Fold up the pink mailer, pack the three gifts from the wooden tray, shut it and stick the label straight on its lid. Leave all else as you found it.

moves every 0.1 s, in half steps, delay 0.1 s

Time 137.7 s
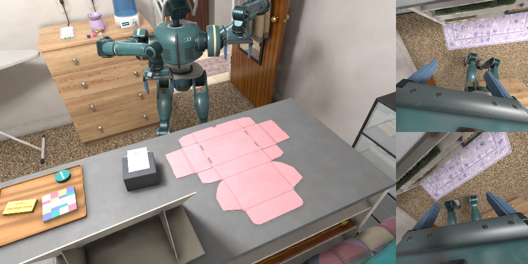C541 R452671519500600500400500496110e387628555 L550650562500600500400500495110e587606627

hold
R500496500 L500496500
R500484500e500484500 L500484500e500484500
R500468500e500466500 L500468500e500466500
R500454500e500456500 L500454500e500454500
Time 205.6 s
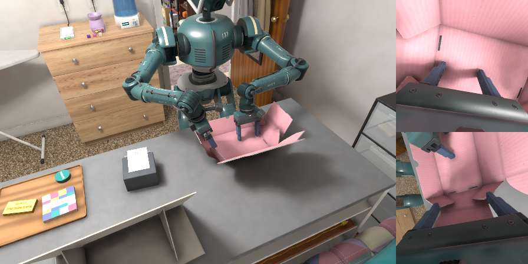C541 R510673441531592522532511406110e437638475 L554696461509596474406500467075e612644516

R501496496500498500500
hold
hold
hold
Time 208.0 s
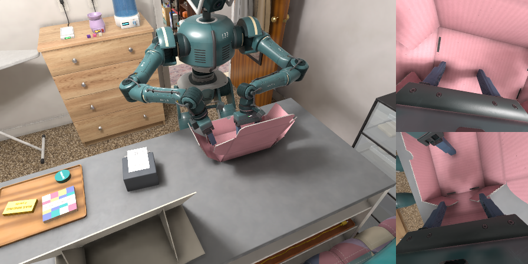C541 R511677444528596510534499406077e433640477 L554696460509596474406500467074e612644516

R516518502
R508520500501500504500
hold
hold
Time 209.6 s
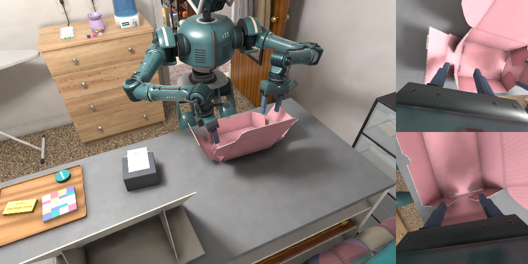C541 R514677445522597506533498406077e437638475 L577665468487596475407480469054e633634535

L591506531499504533500
L591512531498504534492
L589516531498504536500
L580520529498504536494
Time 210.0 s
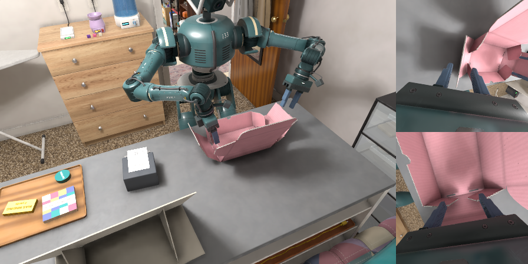C541 R514677445522597506533498406077e437638475 L596665476464589474414457472039e643636557

L545534517496504536500
L507548504496504536495
L481560494497504538500
L467566490498504536497
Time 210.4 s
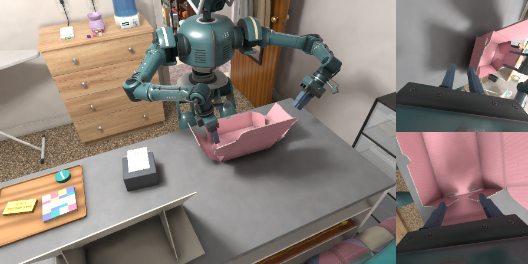C541 R514677445522597506533498406077e437638475 L606671480441576472428435477028e645639569

L454566485497504532500
L451560483499504524500
L466538488499502514500
L487516495
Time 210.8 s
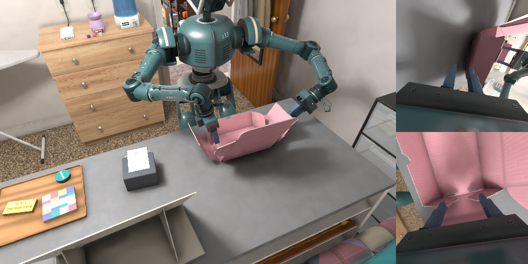C541 R514677445522597506533498406077e437638475 L598684477424559473444419480025e643647567

hold
hold
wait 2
L501502496
L503504495
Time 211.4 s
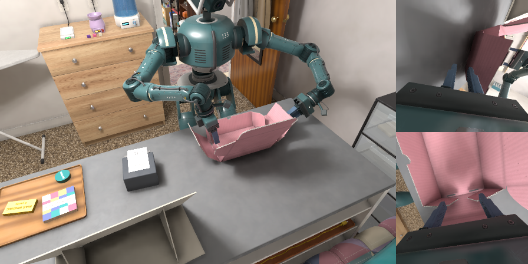C541 R514677445522597506533498406077e437638475 L596686477423557472446418481025e642648567

hold
L501502496
hold
hold
L485490493504500493500
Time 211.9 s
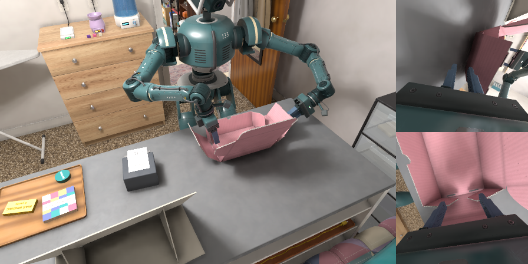C541 R514677445522597506533498406077e437638475 L596686477423557472446418481025e642649566

L470476487505500487509e501482480
L461472483505500489500
L463476483501500494511
L460480485500500502500
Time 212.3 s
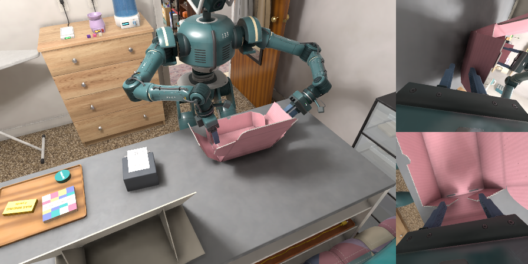C541 R514677445522597506533498406077e437638475 L590681474427563474441422479038e642646563

L457482484498500508500
L455486481497500514500
R500520500503500503490 L455488481494500517500
R500524500 L464494486494500515500
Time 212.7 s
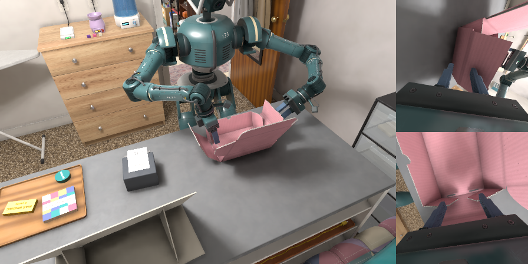C541 R514677445522597506533498406077e437638475 L581677471423558473446418480039e641648559

R502528500503502503478 L474500490497500512500
R502528500 L478502491498500510500
R502526500502502502487 L480502489496500507500
R502528500501502504500 L480502489497500505500
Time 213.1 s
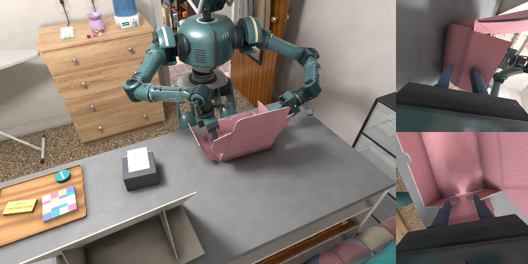C541 R514679445521598506533499405048e437638475 L575677469419550471453414483039e640651558

R504526501501502504489 L478502491499500504500
R504528501501500506500 L478502491
R506526501501498506489 L478504491500500498503
R508530502501498506500 L478506491502500492500
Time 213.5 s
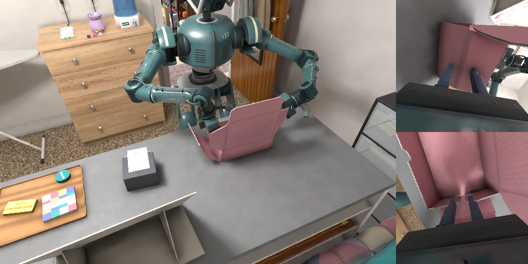C541 R515681445518598505532499405024e438639475 L571677467417548471455412484039e638653556

R508526502501498506500 L479506491504500491500
L485504493e498490483
R500524500e500500500
L497504497500500498500
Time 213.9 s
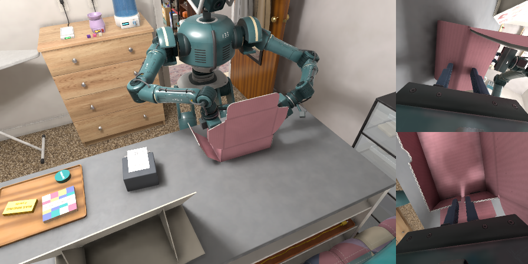C541 R516682446516599505533500406017e441639474 L567677466420552471451415482042e637652552

hold
hold
hold
L497506493496492489500
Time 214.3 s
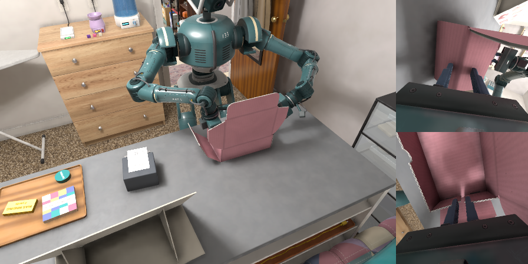C541 R516682446516599505533500406017e440638474 L567677466420553471450415482042e638651552

L496508489493482476500
L499508485492476472500
L501510486492476472497
L499510487491476469500
